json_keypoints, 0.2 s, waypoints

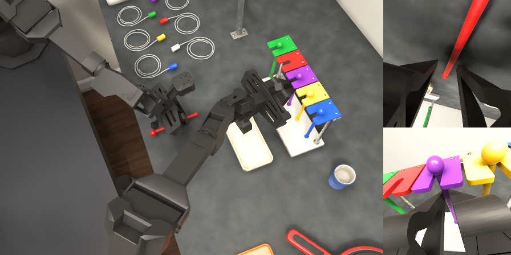R 676 -155 143, 95 4 -30, 4 -100 -1, 7. L 425 -38 16, 50 -8 -86, 4 100 -7, 30. Camera 311 -457 831, 13 42 -90, 89 -44 -8
{"right": {"points": [561.5, -159.9, 179.2, 675.1, -141.3, 142.8, 676.2, -167.8, 142.5]}, "left": {"points": [365.4, -27.9, 120.0, 426.1, -13.1, 14.6, 424.2, -62.5, 18.2]}}

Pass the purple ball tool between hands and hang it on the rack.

{"right": {"points": [561.6, -159.6, 178.6, 674.8, -134.7, 142.1, 676.6, -173.1, 141.7]}, "left": {"points": [366.0, -28.5, 120.0, 426.0, -28.4, 15.6, 425.3, -48.4, 17.1]}}
